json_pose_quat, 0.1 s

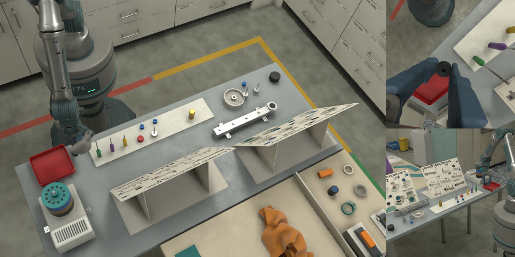R 509 -55 82, 0 0 -100, 75 67 0, 28. Base. Camera 1268 51 1444, -46 22 -86, 28 96 9
{"arm": {"position": [0.509, -0.055, 0.082], "rotation": [0.001, -0.408, -0.913, -0.001], "gripper": 0.028}, "base": [0.000, 0.000, 0.000]}

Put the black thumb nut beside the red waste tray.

{"arm": {"position": [0.508, -0.055, 0.040], "rotation": [0.000, -0.408, -0.913, -0.001], "gripper": 0.000}}
